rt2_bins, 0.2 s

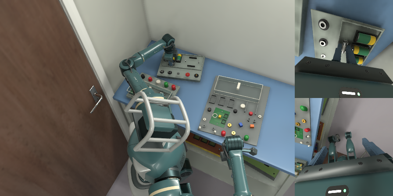R 334 -113 1104, 0 0 -100, 0 -100 0, 110. L 207 677 898, 0 0 -100, 40 92 0, 15. Base. Camera 93 -585 2477, -4 55 -84, 98 -15 -15

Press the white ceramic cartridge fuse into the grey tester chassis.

0 128 128 128 128 128 128 0 128 128 132 128 128 128 201 128 128 128
